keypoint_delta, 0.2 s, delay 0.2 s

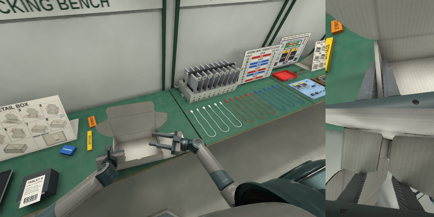R -60 683 414, -98 0 18, -18 -1 -98, 56. L -281 725 389, -20 58 79, 97 0 24, 11. Base. Camera 773, 0 72 70, 100 0 0

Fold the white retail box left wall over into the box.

R499503500500499495501499504 L499499501497499498506500500 B500500500
